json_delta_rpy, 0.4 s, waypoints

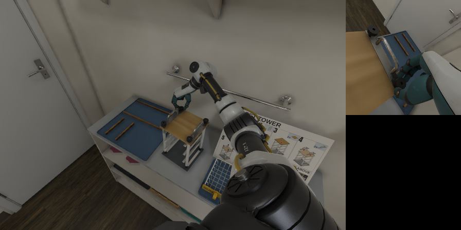R 479 -521 254, 0 0 -100, 73 68 0, 18, tips 16 30 125, 23 63 125, 6 63 125, -10 40 64, -22 39 58. Base. Head -43 43. Camera 51 -64 786, 53 -50 -68, -68 -73 0

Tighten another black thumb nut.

{"arm": {"position": {"x": 0.4, "y": 0.2, "z": -0.1}, "rotation": {"roll": -0.2, "pitch": 0.0, "yaw": -30.9}, "grip": 0.03, "thumb": {"thumb_x": 0.0, "thumb_y": 15.5, "thumb_z": -4.8}, "index": {"index_x": -0.8, "index_y": -5.8, "index_z": -1.8}, "middle": {"middle_x": 0.0, "middle_y": -5.5, "middle_z": -2.0}, "ring": {"ring_x": 0.0, "ring_y": -0.2, "ring_z": -3.8}, "little": {"little_x": 1.1, "little_y": 0.1, "little_z": -3.5}}, "base": {"forward": -0.1, "left": 0.0, "turn_left": 0.0}, "head": {"pan": 0.1, "tilt": -0.1}}
